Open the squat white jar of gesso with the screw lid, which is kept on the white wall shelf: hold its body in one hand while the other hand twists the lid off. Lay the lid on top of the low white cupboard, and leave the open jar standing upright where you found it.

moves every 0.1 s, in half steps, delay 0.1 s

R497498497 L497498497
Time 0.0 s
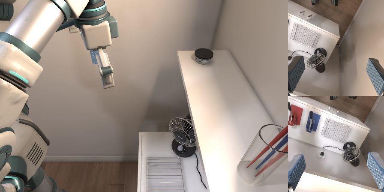C543 R473566342500600500460500592096e439552282 L434566413501600499461501592096e367552425

B504502500
B514508500
B523513500
B523514500
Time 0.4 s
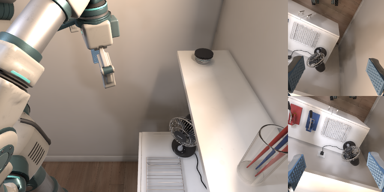C543 R475566343501600501460499592096e441552284 L436566414501600500461500592096e369552427

B514509500
hold
hold
R478490471 L478488471
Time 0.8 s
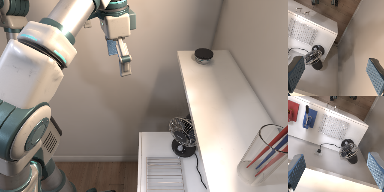C543 R481567354500600499460501592096e445552291 L442567425500600498460502592096e373552434

hold
hold
hold
hold
